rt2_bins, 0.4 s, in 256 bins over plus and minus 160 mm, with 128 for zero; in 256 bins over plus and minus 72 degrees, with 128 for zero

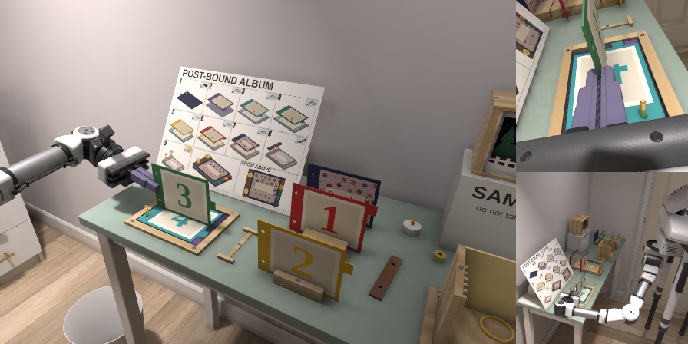R 677 105 69, -17 -95 -25, -99 17 2, 1. Base. Camera 131 -333 468, 83 29 -48, 34 -94 1

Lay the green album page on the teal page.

0 129 128 140 140 164 132 255 128 128 128
